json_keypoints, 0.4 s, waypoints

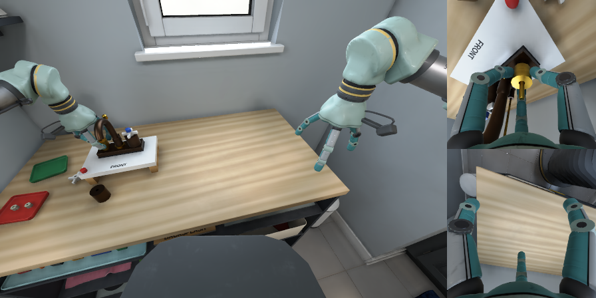R 439 -282 202, 0 0 -100, 0 100 0, 142, tips 0 -82 147, 71 41 147, -71 41 147. L 564 442 119, 13 -9 -99, -2 100 -9, 32, tips 0 25 146, 20 -11 146, -21 -12 147. Base. Camera 109 -1 511, 72 -1 -69, -1 -100 0
{"right": {"points": [439.3, -281.7, 322.1, 439.1, -362.7, 202.0, 439.1, -200.6, 202.1], "thumb": [0.0, -81.8, 146.7], "index": [70.7, 40.8, 146.7], "middle": [-70.7, 40.8, 146.7]}, "left": {"points": [548.7, 452.6, 237.2, 563.3, 467.4, 116.2, 564.5, 416.0, 121.1], "thumb": [0.0, 24.7, 146.1], "index": [20.0, -11.3, 145.5], "middle": [-20.7, -11.9, 146.6]}, "base": [0.0, 0.0, 0.000]}

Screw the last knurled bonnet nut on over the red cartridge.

{"right": {"points": [439.3, -281.7, 322.2, 438.9, -362.7, 202.1, 439.0, -200.6, 202.2]}, "left": {"points": [549.3, 452.8, 237.0, 552.7, 456.8, 115.6, 576.0, 427.0, 121.3], "thumb": [0.0, 21.5, 145.2], "index": [15.7, -9.6, 144.8], "middle": [-14.1, -8.2, 144.7]}}
